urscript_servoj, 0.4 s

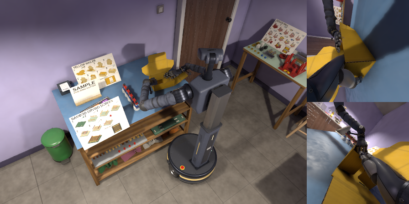R joints 44 29 -52 62 120 -59 -89, 578 -81 838, 8 50 -86, 9 86 51, 28, tips 51 105 74, 27 143 97, 4 154 102, -18 145 97, -40 123 85. L joints 43 40 -56 85 81 -41 -86, 615 138 850, 62 -6 -78, 11 99 1, 9, tips 14 -36 124, 21 -59 125, 4 -60 124, -12 -61 121, -28 -60 109. Torso joints 722. Base. Camera -804 983 2397, 58 -35 -74, -52 -85 0
servoj([0.7663, 0.5087, -0.9161, 1.0776, 2.1010, -1.0261, -1.5613]) # right
rq_move(180) # right
set_thumb([0.051, 0.105, 0.074]) # right
set_index([0.027, 0.143, 0.097]) # right
set_middle([0.004, 0.154, 0.102]) # right
set_ring([-0.018, 0.145, 0.097]) # right
set_little([-0.040, 0.123, 0.085]) # right
servoj([0.7557, 0.6896, -0.9797, 1.4880, 1.4139, -0.7148, -1.4977]) # left
rq_move(232) # left
set_thumb([0.014, -0.036, 0.124]) # left
set_index([0.021, -0.059, 0.125]) # left
set_middle([0.004, -0.060, 0.124]) # left
set_ring([-0.012, -0.061, 0.121]) # left
set_little([-0.028, -0.060, 0.109]) # left
set_torso([0.722])
set_base([0.000, 0.000, 0.0000])

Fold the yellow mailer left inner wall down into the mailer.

servoj([0.7676, 0.5191, -0.9218, 1.1071, 2.0789, -1.0115, -1.5435]) # right
rq_move(167) # right
set_thumb([0.056, 0.100, 0.079]) # right
set_index([0.027, 0.144, 0.096]) # right
set_middle([0.005, 0.153, 0.102]) # right
servoj([0.7380, 0.6946, -0.9669, 1.4874, 1.4338, -0.6902, -1.5477]) # left
rq_move(228) # left
set_middle([0.004, -0.061, 0.124]) # left
set_ring([-0.012, -0.060, 0.121]) # left
set_little([-0.028, -0.061, 0.109]) # left
set_base([0.000, 0.000, 0.0007])
